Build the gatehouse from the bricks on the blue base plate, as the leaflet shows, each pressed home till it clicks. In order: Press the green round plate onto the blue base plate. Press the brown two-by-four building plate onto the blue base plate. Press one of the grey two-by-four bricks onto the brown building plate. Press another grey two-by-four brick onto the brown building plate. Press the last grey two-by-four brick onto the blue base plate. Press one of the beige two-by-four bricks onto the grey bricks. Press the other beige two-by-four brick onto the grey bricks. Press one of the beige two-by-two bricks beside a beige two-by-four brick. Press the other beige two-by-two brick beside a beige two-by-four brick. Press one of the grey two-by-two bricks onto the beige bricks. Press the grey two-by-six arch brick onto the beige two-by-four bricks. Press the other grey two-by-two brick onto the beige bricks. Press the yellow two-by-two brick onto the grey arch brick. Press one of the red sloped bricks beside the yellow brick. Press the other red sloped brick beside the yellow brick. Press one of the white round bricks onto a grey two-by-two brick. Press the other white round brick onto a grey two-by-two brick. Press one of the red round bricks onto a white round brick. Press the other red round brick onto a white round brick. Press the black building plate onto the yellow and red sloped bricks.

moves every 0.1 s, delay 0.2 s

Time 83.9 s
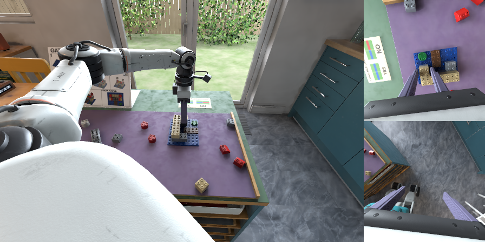C542 R601543227500600500567500426128e605507159 L503615385500600500496500400041e440539345 E548541

L508481457500489500500e487491496
L509490447500485500500
L510499444499482500500
L510504443499480500500
L511505442499479500500
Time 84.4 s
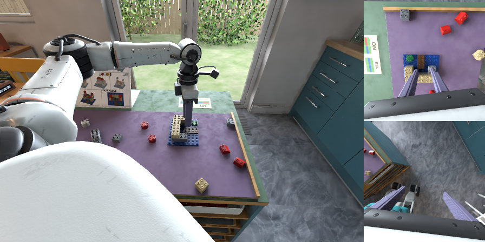C542 R601543227500600500567500426128e606507159 L507605369500600501512501401041e435535344 E548541

L511505442499479500500
L511506442499479500500
L510506443499481500500e519496504
L510507443498484500500
L510511447498487500500
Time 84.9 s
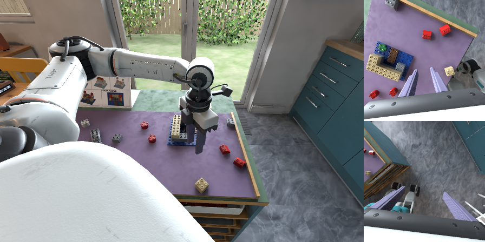C542 R601543227500600500567500426128e606507159 L513608334500600501552501415041e438536345 E548541

L509516453499491500500
L505518468
L503516484
L501509495
L500503499
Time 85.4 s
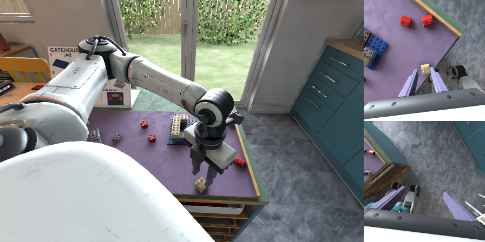C542 R601542227500600500567500426128e605506159 L517615311500600501566501425041e452536347 E548541

hold
L500500500500499500500
hold
hold
L500506500
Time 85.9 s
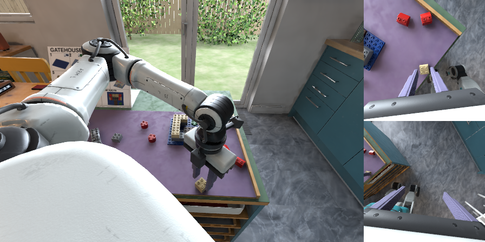C542 R601542227500600500567500426128e605506159 L517616310500600500567500426041e453537347 E548541

L500512500500499500500
L500512500
L500509500
hold
hold
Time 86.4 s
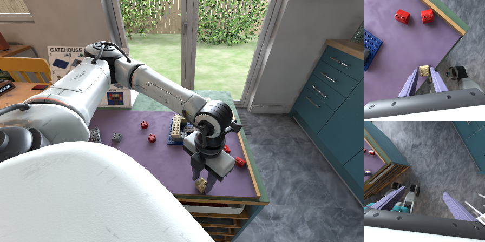C542 R601542227500600500567500426128e605506159 L517620310500600500567500426041e454539347 E548541

L500500500
hold
L500500500500500500460
hold
hold
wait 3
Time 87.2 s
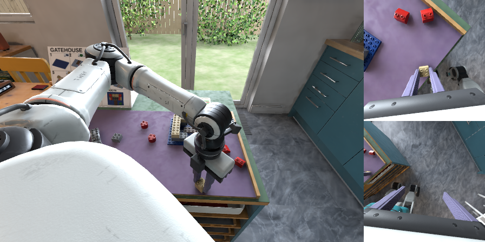C542 R601542227500600500567500426128e605506159 L517621310500600500567500426031e454539347 E548541

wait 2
L500488501500501500500
L498477506500504500500
L494472522500512500500
L489473539500520500500
L487478548499525500500e464493494
L486485552500529501500e470495494
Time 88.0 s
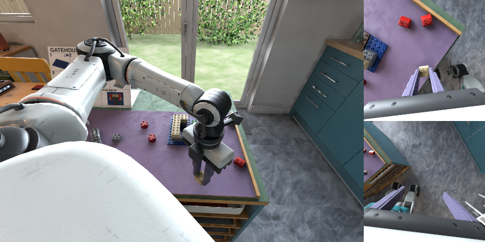C542 R601542227500600500567500426128e605506159 L516613315500600501560500420031e449536347 E548541

L485488554501530501500e477498494
L485491554501529500500e481501494
L486493553501523500500e485500495
L486496550501517500500
L489503537501509500500
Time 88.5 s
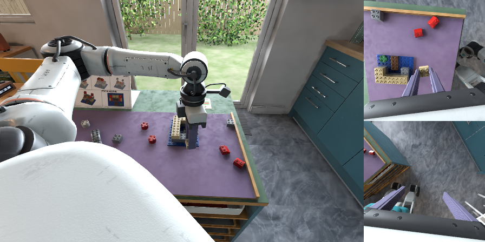C542 R601544227500600500567500426128e606507159 L508605343500600499512499401031e433536343 E548541

L494509524501503500500
L498509511
L500508503
L500506500
hold
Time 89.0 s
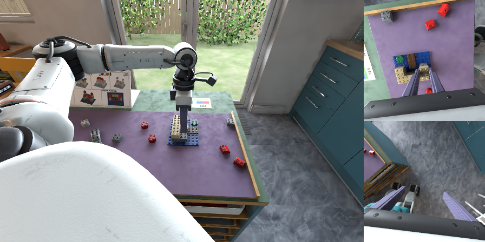C542 R601543227500600500567500426128e605507159 L503606360500600499497499400031e430536342 E548541

L500501500
hold
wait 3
L500503501
L500505501
L499508501
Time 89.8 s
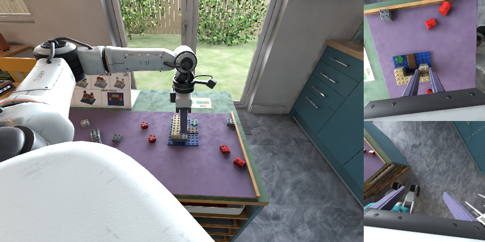C542 R601543227500600500567500426128e605507159 L503608360500600500497500400031e430536342 E548541

L499511501
L499511500
L499509500
L499508500
L500507500
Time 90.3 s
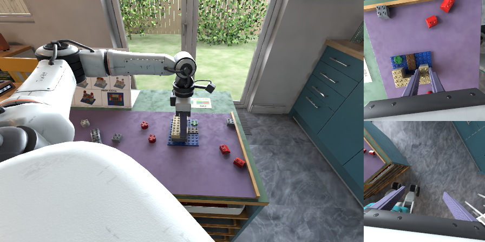C542 R601543227500600500567500426128e605507159 L503612361500600500497500400031e430538342 E548541

L500507500
L500510500
L500511500
L500511500
L500512500
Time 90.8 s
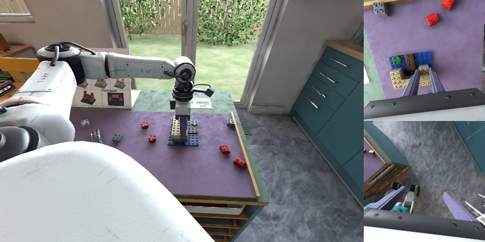C542 R601543227500600500567500426128e606507159 L503616361500600500497500400031e431538343 E548541

L500511500
L500507500
L500502500
L500501500
hold
hold
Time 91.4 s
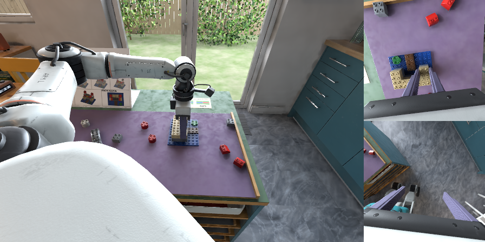C542 R601543227500600500567500426128e606507159 L503615361500600500497500400031e430538342 E548541

hold
L500501500500500500514
L500501500500500500511
hold
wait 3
L500500500
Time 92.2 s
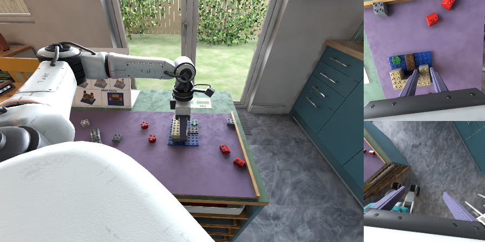C542 R601543227500600500567500426128e605507159 L503616361500600500497500400041e430538342 E548541

hold
L499493500
L498479500
L485474500
L462479500500501500500
L444488500500503500500
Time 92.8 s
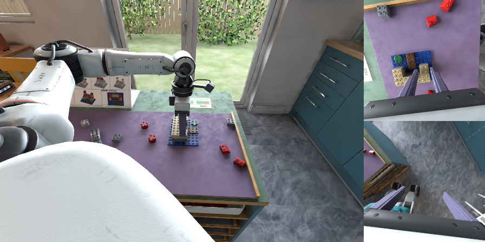C542 R601543227500600500567500426128e605507159 L502612361500600500497500400042e430538342 E548541

L439497500500503500500
L439503500499503501500
L438505500499504501500
L438506500500503501500e464511461
L439506500500503501500e468513460
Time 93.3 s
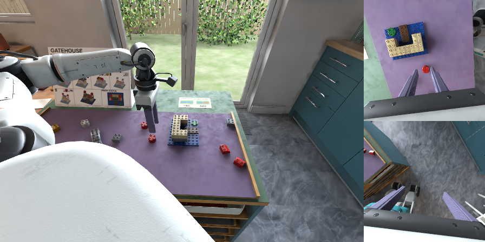C542 R601543227500600500567500426128e605507159 L471606361501600500491500400042e406540328 E548541

L441509500
L444514500500502501500
L456517500
L474518500
L488514500
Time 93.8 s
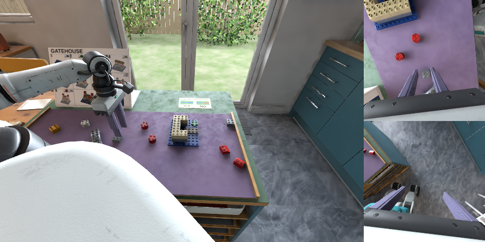C542 R601544227500600500567500426128e606507159 L439612361500600500487500401042e389546306 E548541

L496506500
L499501500500500500500
hold
hold
hold
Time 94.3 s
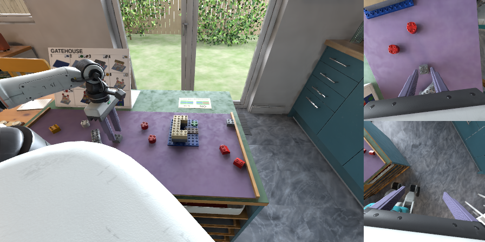C542 R601544227500600500567500426128e606507159 L433617361500600500486500401042e387546301 E548541

L501506501
L501512501
L500513501
L500510500e500502500
Le500505499
L500501500
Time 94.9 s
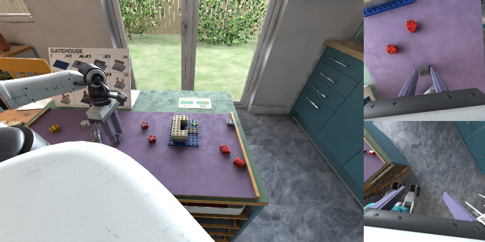C542 R601544227500600500567500426128e606507159 L434621361500600500486500401042e387545302 E548541

hold
hold
L500500500500500500460
hold
hold
hold
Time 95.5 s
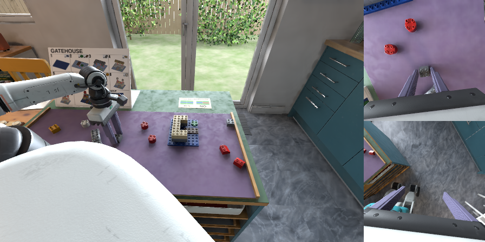C542 R601543227500600500567500426128e606507159 L434622361500600500486500401042e387546302 E548541

hold
hold
L500487500
L503474501
L518468507499499500500
L535469514499498500500
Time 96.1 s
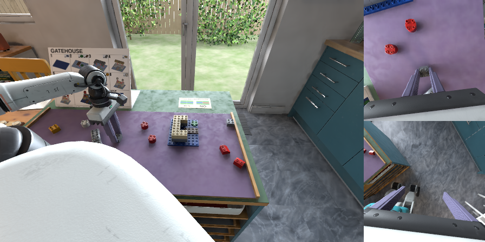C542 R601543227500600500567500426128e606507159 L434620361500600501486501401030e387546302 E548541

L547478518500498501500
L553487520500497500500
L554491521500497500500
L554492521501497500500
L555493521501497499500
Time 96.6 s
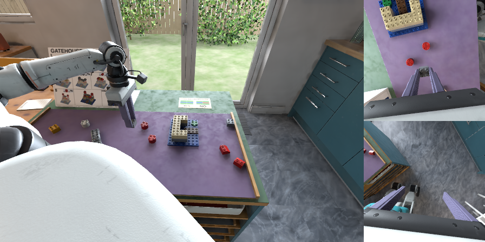C542 R601543227500600500567500426128e606507159 L450607367500600500489500401030e397542319 E548541

L555494521501497499500
L554496521
L550499520501498499500e546492523
L538505515e536493516
L523510510
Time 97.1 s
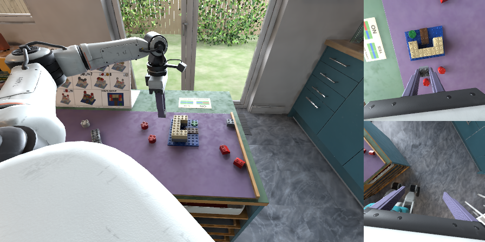C542 R601543227500600500567500426128e606507159 L483603380500600499495499400030e421538338 E548541

L510511504
L503508501
L500505500
L499503501
L499502500
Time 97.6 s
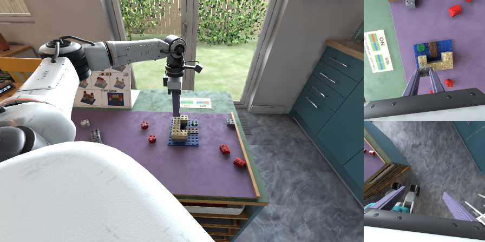C542 R601543227500600500567500426128e606507159 L495607385500600500497500400030e433536343 E548541

hold
L500500500
hold
hold
L501501501
L502503502
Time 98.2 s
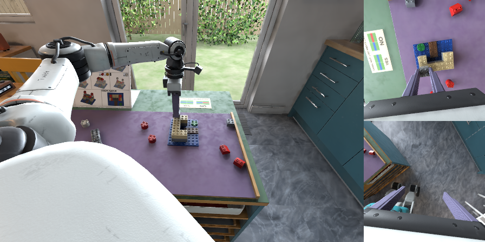C542 R601543227500600500567500426128e605507159 L495608385501600500497500400030e432537343 E548541

L501504501
L500504501
L500505500
L500507500
L500507500
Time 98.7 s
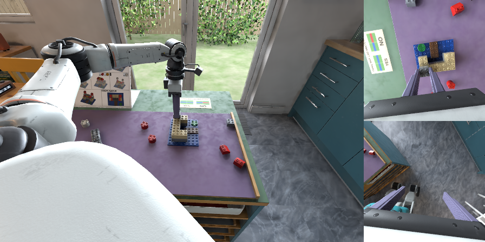C542 R601543227500600500567500426128e606507159 L496610385500600500497500400030e433537343 E548541

L500509500
L500511500
L500511500
hold
hold
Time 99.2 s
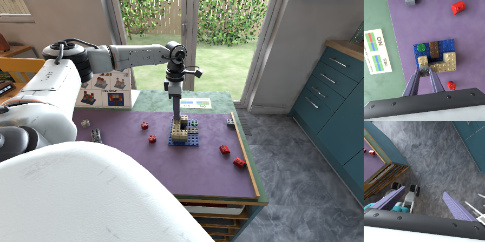C542 R601543227500600500567500426128e606507159 L496611386500600500497500400031e434538344 E548541

L500506500
L500502500
L500501500
hold
hold
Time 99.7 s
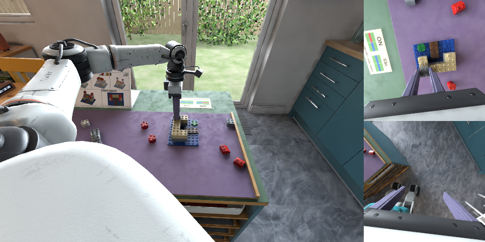C542 R601543227500600500567500426128e606507159 L496611385500600500497500400031e433538343 E548541

L500501500500500500515
L500501500500500500511
hold
hold
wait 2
L500497500
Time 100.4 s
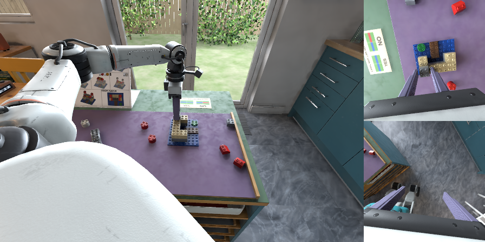C542 R601543227500600500567500426128e605507159 L496611385500600500497500400042e433538343 E548541

L499487500500499500500
L495477499500496500500
L477477494499485500500
L457483488499473500500
L446493485500464500500
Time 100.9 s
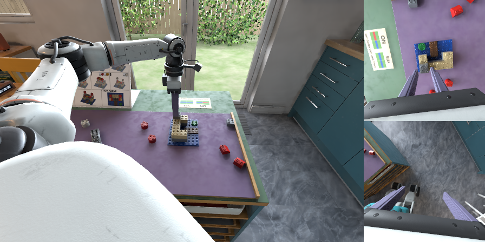C542 R601543227500600500567500426128e605507159 L493604385500600500502500400042e432536343 E548541

L444502484500459500500
L446506485499456501500
L447507485499454501500
L448507485499454500500e467511467
L449506486499454500500e469512466
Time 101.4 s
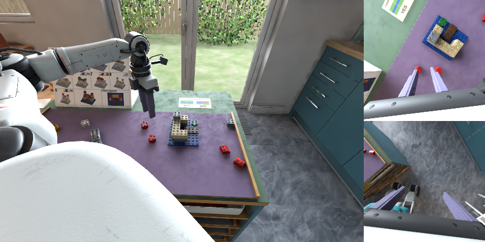C542 R601543227500600500567500426128e606507159 L464603377500600501570500428042e409539330 E548541

L448507486499454500500e473511466
L447508485500454501500e474510462
L445508484500457501500e477509461
L445509484499462500500e481508462
L448513485499470500500e485507465
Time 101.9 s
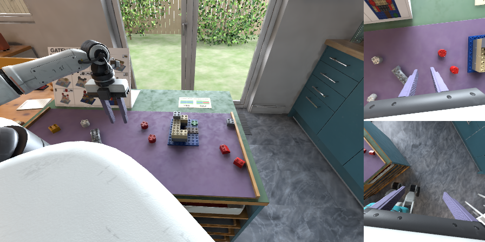C542 R601543227500600500567500426128e605507159 L435607368500600501600500508042e391545310 E548541

L455517488500479501500e489506470
L469518492500490501500
L484516496
L494510498
hold
